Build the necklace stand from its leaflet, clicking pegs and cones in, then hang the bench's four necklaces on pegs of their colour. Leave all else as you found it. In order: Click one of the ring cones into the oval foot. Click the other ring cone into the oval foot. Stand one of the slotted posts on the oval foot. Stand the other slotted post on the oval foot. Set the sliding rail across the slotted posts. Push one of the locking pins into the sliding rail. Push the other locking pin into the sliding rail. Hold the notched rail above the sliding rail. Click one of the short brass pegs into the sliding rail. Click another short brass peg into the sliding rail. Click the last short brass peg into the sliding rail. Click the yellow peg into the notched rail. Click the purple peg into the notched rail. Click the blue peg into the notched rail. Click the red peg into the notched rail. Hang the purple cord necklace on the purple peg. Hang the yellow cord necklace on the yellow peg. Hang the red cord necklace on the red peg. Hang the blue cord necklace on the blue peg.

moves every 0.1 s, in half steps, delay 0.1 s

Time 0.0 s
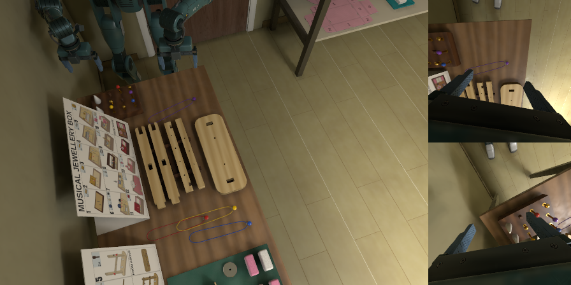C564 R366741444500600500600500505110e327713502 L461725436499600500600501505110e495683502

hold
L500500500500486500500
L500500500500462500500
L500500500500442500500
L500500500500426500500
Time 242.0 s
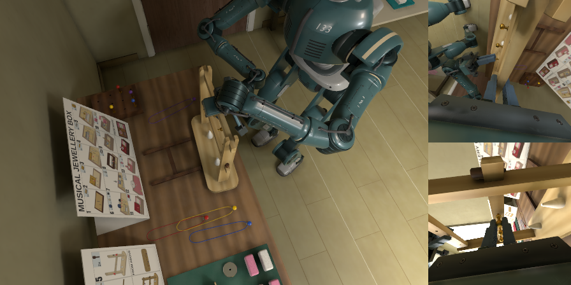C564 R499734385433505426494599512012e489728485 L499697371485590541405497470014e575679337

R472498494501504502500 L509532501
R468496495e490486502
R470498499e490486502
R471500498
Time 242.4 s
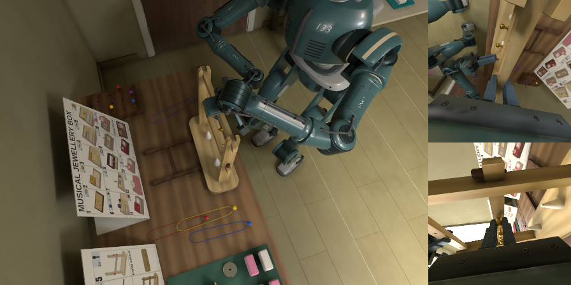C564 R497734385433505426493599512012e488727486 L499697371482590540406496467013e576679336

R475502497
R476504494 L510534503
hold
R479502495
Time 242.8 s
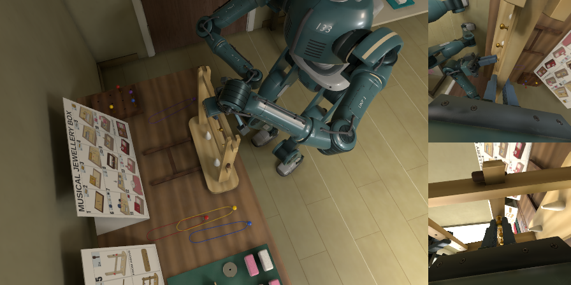C564 R496734385433504426493599512012e488726486 L499697371482590540406496467013e576679336

R479500495
hold
hold
R486500497 L505532502
R492500497 L502532499
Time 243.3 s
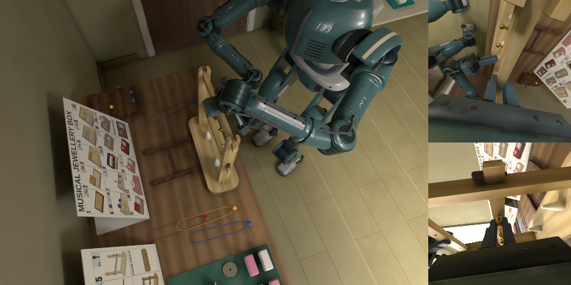C564 R496734385433505426493599512012e488727486 L499697371482590540406496467013e576679336

hold
R495500498500502500514
hold
hold
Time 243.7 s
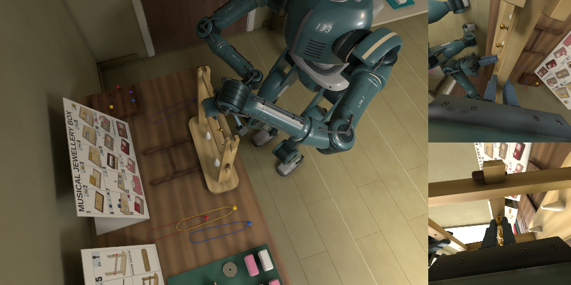C564 R496734384431505427493599513021e488727485 L498697371484590541405497468013e575679337

hold
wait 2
L504516500
L504504500499500492522
L503500501
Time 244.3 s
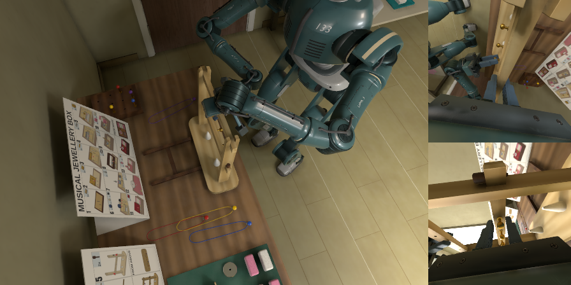C564 R495734384431505427493599513026e488727485 L499697371485590541405498469014e574679337

hold
hold
hold
hold
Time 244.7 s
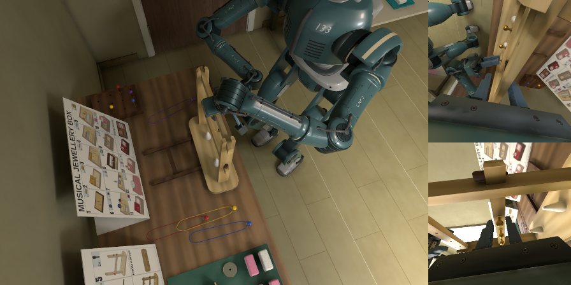C564 R495734384431505427493599513026e488727485 L499697371487591540405500469035e574678337

R500502500
R504502500 L501498497
R523502508 L503482490
R541504522501500497500 L507462484501500502509
R533512551506496489500 L510446483499502503500
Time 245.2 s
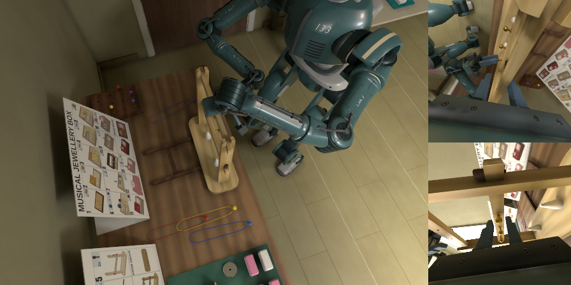C564 R500734386431505427494599513026e490729485 L500693369487591540405500469041e574676337

R512522579512494476500e486488574 L513440489496504501500
R485532592516500470500e480474592 L519448516491512506500e506462500
R467542591519508467500e486470589 L525462542489518511500e517462495
R451550584520514464500e490468584 L529480540492516507500e519476493
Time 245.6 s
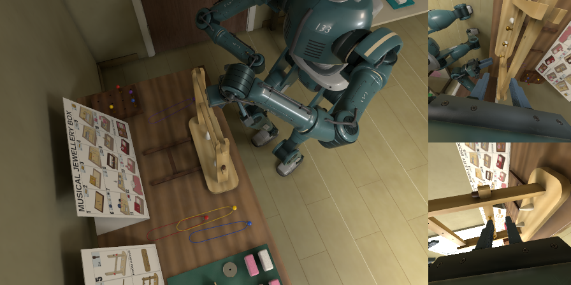C564 R499739402435524428511597522026e487726498 L503683371486592537403496475044e574670338

R439554574517520461500e493464574 L524494529495510504500
R426552557514526458500e491460558 L515502516
R417546541510528455500
R408536523505530453500
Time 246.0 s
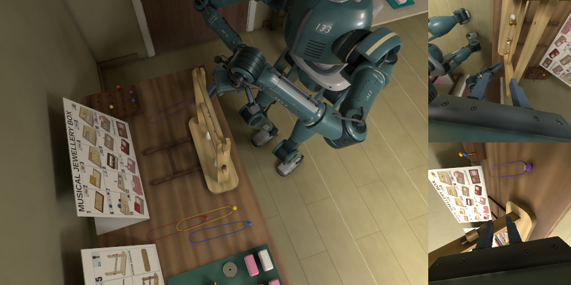C564 R485751417436552443544585529026e485718514 L507681376485593535402492481044e578667336

R404526508500530451500
R403512500494530453500
R404504497492532458500
R403500500489534461500
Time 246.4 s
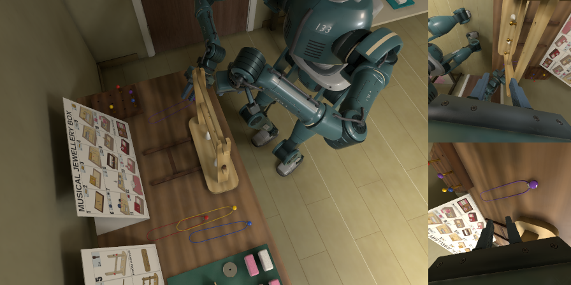C564 R461755418448574457578561511026e482710517 L507681376486593535402492481044e578667336

R404496502487534462500
R403492504486536465500
R403490506487536467500
R402490509484538470500
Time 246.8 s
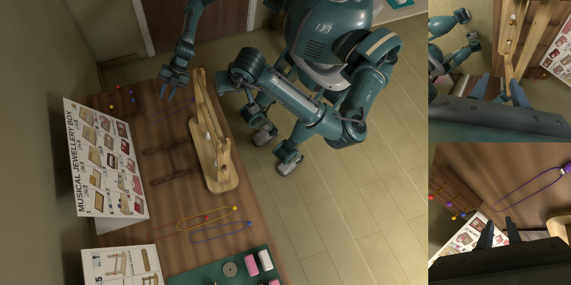C564 R442754419457582461590541487026e481708515 L507681376486593535402492481044e578667336

R400490514483540474500
R402488517484540476500e488488470
R402488519485542478500
R404488519484542481500
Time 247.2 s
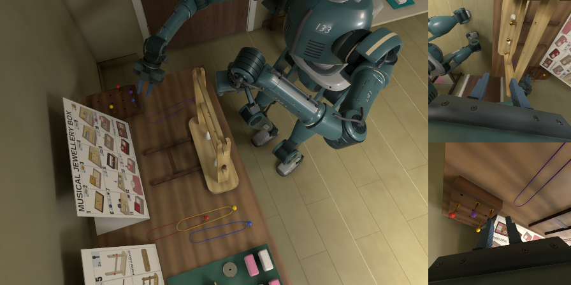C564 R420752422463585463588519456026e478706509 L507681376486593535402492481044e578667336

R410490518484538481500
R427492516487530484500
R446494511493522488500
R472496505496512495500
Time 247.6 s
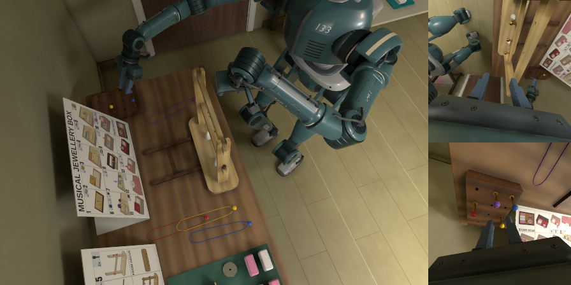C564 R403750425466587463575501434026e476704498 L507681376486593535402492481044e578667336

hold
R499502503501502502500
hold
hold
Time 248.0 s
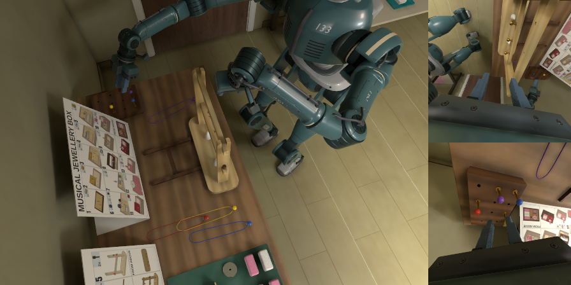C564 R400749426465586464572500431026e476703495 L507681376486593535402492481044e578667336

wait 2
R501500502
hold
R501498502
hold
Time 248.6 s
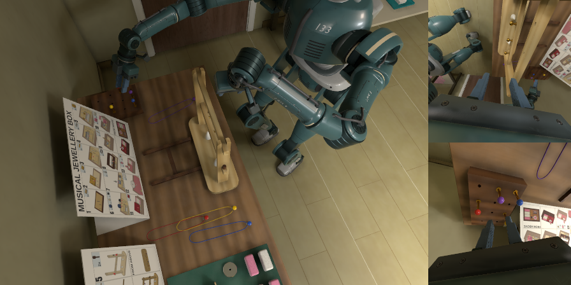C564 R400750426465586464572500431026e476703496 L507681376486593535402492481044e578667336

hold
hold
B505500502
B516498507
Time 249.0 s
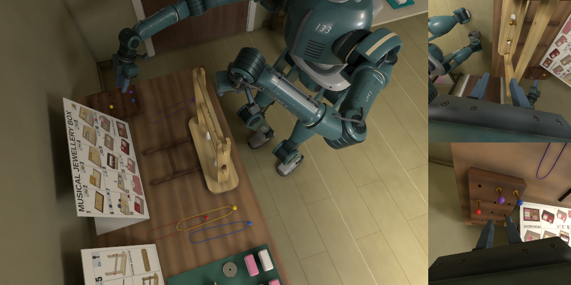C564 R400749426465586464572500431026e476703496 L507681376486593535402492481044e578667336

R499504498 B528496513
B531496515
B522497511
hold
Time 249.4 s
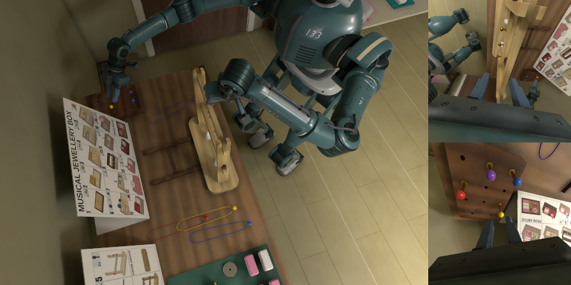C564 R392750413467587463575500433026e466703487 L500682367484592535403492477044e573667331

hold
R501496504500500500500
hold
hold
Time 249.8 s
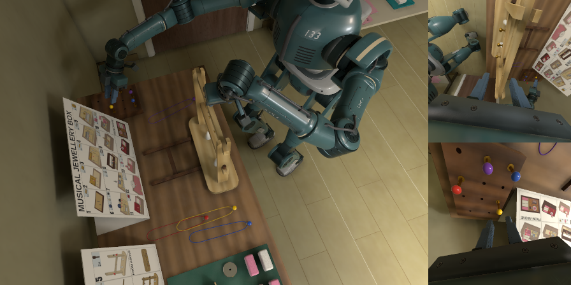C564 R392749413467587463575500434026e464703485 L500681367484593535403492477044e572667330

hold
hold
hold
L496510500505496496500
R499500498 L493520498510492492500
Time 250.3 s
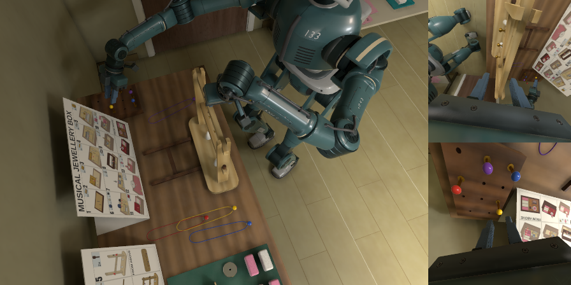C564 R392749413467587463575500434026e464703485 L500681367484593535403492477044e572667330

R499502498 L490524497510492492500
L492518497508494493500
L495510498505496496500
hold
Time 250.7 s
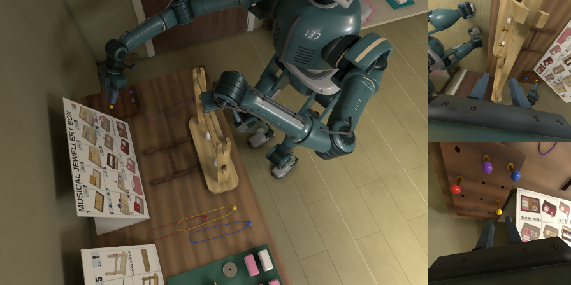C564 R391750412467587463575500434026e464703485 L498686366488591540404499472044e571670330

L500500500
hold
R500502500
R499516496
R495532493
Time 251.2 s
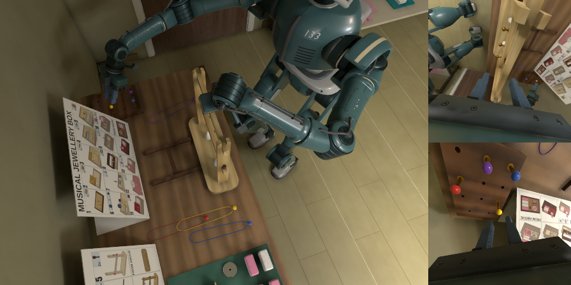C564 R391750412467587463575500434026e464703485 L498686366488591540404500471044e571671330

R494536491
R492532490
R492528490
R492524490
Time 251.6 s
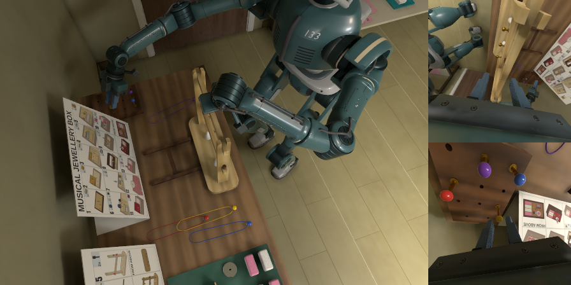C564 R390758411467587463575500434026e465706479 L498686366488591540404500471044e571671330

R493512494
R499502496
hold
hold
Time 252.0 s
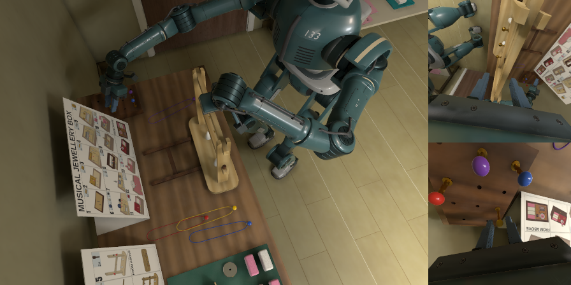C564 R389760409467587463575500434026e466706477 L498686366488591540404500471044e571671330

hold
R500500500500500500474
hold
hold
hold
